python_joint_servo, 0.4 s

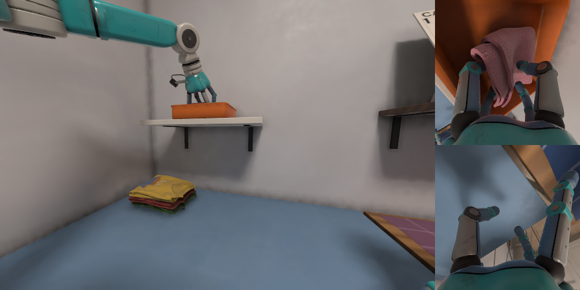R joints 58 64 -60 125 79 -89 -108, 370 -249 892, 1 1 -100, -100 2 -1, 41, tips 0 -27 123, 92 0 112, 0 27 123, -96 0 108. L joints 108 52 -86 68 90 -67 -97, 676 235 1173, 59 -4 -81, 61 68 41, 44, tips 0 29 123, 29 0 123, 0 -29 123, -28 0 123. Torso joints 437. Base. Head 17 6. Camera 165 27 1093, 95 29 -10, 30 -96 0
right.servo_j([1.014, 1.116, -1.051, 2.174, 1.381, -1.550, -1.889])
right.gripper.move(0.041)
right.move_thumb(0.000, -0.027, 0.123)
right.move_index(0.092, 0.000, 0.112)
right.move_middle(0.000, 0.027, 0.123)
right.move_ring(-0.096, 0.000, 0.108)
left.servo_j([1.878, 0.908, -1.493, 1.179, 1.579, -1.175, -1.696])
left.gripper.move(0.044)
left.move_thumb(0.000, 0.029, 0.123)
left.move_index(0.029, 0.000, 0.123)
left.move_middle(0.000, -0.029, 0.123)
left.move_ring(-0.028, 0.000, 0.123)
torso.move(0.437)
base.move(0.000, 0.000, 0.000)
head.move(0.300, 0.099)

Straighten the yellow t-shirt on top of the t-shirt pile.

right.move_index(0.096, 0.000, 0.108)
left.servo_j([1.912, 0.932, -1.483, 1.215, 1.586, -1.229, -1.679])
left.move_ring(-0.029, 0.000, 0.123)
head.move(0.299, 0.102)
